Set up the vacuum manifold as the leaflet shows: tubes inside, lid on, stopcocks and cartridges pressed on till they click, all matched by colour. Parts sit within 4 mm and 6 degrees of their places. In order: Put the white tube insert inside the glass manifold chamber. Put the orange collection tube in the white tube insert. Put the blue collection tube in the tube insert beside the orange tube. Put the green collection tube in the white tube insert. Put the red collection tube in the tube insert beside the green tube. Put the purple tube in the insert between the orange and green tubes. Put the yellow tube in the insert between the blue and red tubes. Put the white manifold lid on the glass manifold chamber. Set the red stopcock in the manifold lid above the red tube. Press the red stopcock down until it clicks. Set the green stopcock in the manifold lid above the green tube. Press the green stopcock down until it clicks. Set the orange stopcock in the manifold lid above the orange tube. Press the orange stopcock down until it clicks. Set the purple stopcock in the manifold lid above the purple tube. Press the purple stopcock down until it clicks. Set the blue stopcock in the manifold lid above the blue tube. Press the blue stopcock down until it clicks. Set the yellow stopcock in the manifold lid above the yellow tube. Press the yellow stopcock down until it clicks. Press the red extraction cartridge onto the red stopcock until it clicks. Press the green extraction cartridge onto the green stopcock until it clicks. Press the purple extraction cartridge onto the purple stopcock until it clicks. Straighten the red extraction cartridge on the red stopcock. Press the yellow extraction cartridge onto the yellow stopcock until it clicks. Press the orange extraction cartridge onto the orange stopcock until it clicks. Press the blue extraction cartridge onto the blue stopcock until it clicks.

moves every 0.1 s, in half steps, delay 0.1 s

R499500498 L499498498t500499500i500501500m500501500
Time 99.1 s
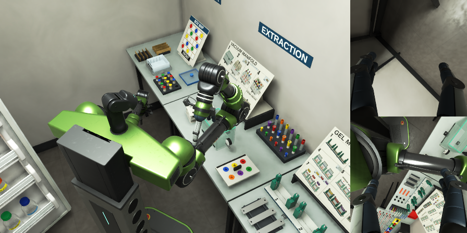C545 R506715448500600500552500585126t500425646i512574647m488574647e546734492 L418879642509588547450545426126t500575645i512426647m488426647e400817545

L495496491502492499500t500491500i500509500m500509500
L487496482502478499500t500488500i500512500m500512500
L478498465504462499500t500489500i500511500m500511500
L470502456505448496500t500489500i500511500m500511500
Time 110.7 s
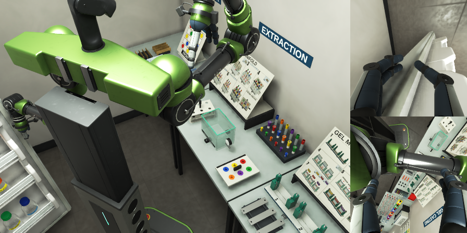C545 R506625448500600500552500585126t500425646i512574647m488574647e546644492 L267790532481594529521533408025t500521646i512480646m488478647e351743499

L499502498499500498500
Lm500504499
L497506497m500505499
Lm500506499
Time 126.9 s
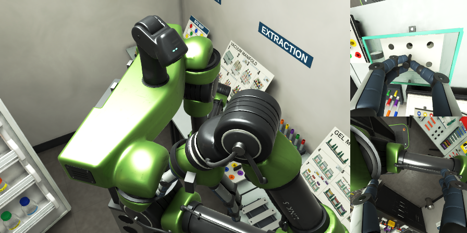C545 R493625323500600500595500468126t500425646i512574647m488574647e545644295 L534801541503598482477518596001t500510643i512490645m488493645e504751454

hold
L498504501i500527484
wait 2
L498500501t500488494i500514493m500510495
Lt500499500i500501500m500501500
Lt500501500i500499500m500499500
Lt500502500i500498500m500497500
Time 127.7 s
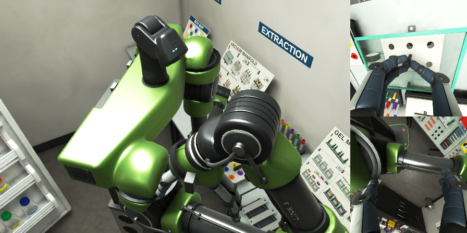C545 R493625323500600500595500468126t500425646i512574647m488574647e545644295 L534803541503598483477518596005t500512644i512488646m488492645e504751454

Lt500503500i500497500m500496500
Lt500506500i500495500m500492500
Lt500507501i500494500m500489501
Lm500491501
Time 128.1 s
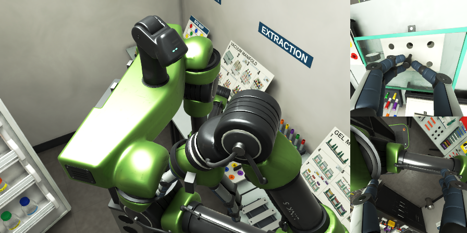C545 R493625323500600500595500468126t500425646i512574647m488574647e545644295 L534803541503598482477518596016t500517644i512483646m488485645e504751454

Lt500503501m500495501
Li500499501m500499501
L498486501t500501501
L498460501
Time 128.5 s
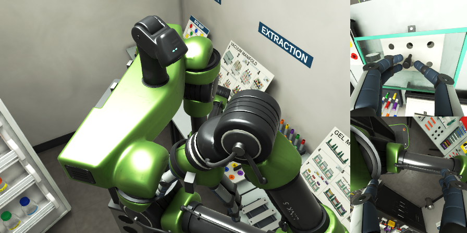C545 R493625323500600500595500468126t500425646i512574647m488574647e545644295 L534803541503598482477518596023t500520645i512480647m488480646e504751454

L515444499503504501500
L540442500504510500500
L572456498506520500500
L600474499507526502500
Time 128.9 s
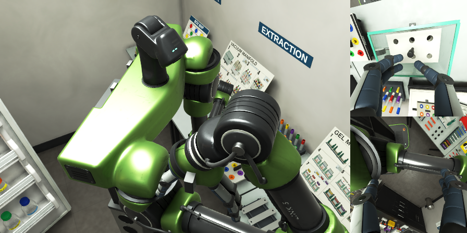C545 R493625323500600500595500468126t500425646i512574647m488574647e545644295 L541793541502599485482515597023t500521645i512480647m488481646e505751456

L617490498509530501500
L624498500511530500500
L626502499510530498500
L623504498509530496500
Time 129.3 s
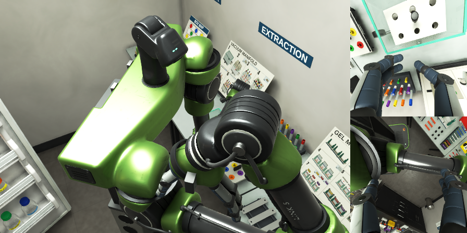C545 R493625323500600500595500468126t500425646i512574647m488574647e545644295 L563793541498600491500509600023t500521645i512480647m488481646e511750461

L623506498509532496500
L623506498509530496500
L623508498507526497500
L624510500505518496500
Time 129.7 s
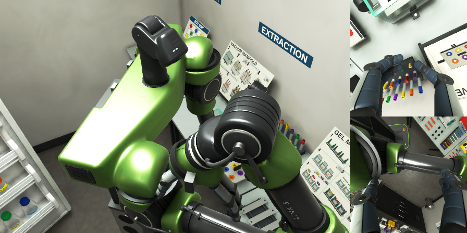C545 R493625323500600500595500468126t500425646i512574647m488574647e545644294 L586794540498600497519504598023t500521645i512480647m488481646e520748466

L622510501503510497500
L622512501
L621514499
L617516498
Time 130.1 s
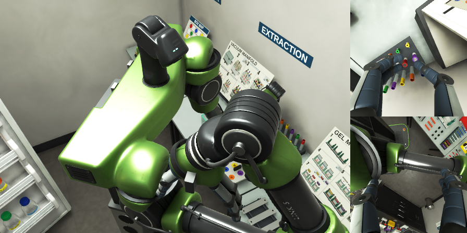C545 R493625323500600500595500468126t500425646i512574647m488574647e545644294 L608797541499600498523503597023t500521645i512480647m488481646e535742473

L602518498
L578520498
L549518499
hold
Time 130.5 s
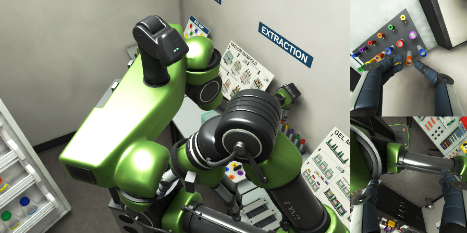C545 R493625323500600500595500468126t500425646i512574647m488574647e545644294 L624801540499600498523503597023t500521645i512480647m488481646e548733478

L504502499
hold
hold
hold
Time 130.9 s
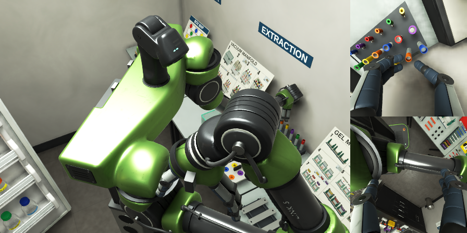C545 R493625323500600500595500468126t500425646i512574647m488574647e545644294 L625801540499600498523502597023t500521645i512480647m488481646e549733479

hold
hold
L498514501502500499500i500501500
L498528501
L498536501
